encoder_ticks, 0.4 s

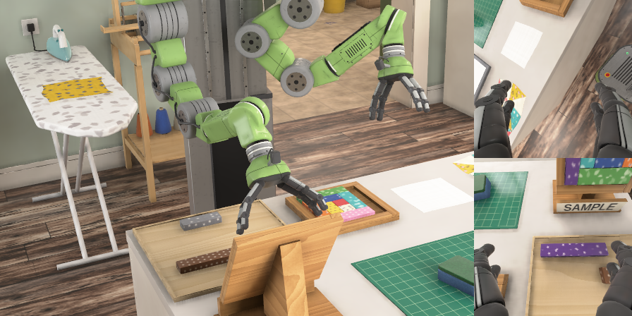R joints -14 14 43 56 21 -85 119, 732 -52 82, 67 11 -74, 16 -99 0, 126, tips 18 -93 134, 18 92 134, -18 93 134, -18 -93 134. L joints 65 -57 91 94 102 -160 58, 302 399 130, 47 -9 -88, -74 -59 -33, 126, tips 18 74 147, 18 -74 147, -18 -74 147, -18 74 147. Torso joints 715. Base. Camera 2163 -430 857, -90 18 -39, 22 97 -6
1892,2212,2543,2682,2288,1086,3399,126,18,-93,134,18,92,134,-18,93,134,-18,-93,134,2791,1402,3084,3119,3213,222,2707,126,18,74,147,18,-74,147,-18,-74,147,-18,74,147,715,0,0,2048

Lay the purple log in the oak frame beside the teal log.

1952,2359,2444,2550,2304,1160,3312,126,18,-93,134,18,92,134,-18,93,134,-18,-93,134,2793,1400,3086,3118,3214,221,2706,126,18,74,147,18,-74,147,-18,-74,147,-18,74,147,715,0,0,2048
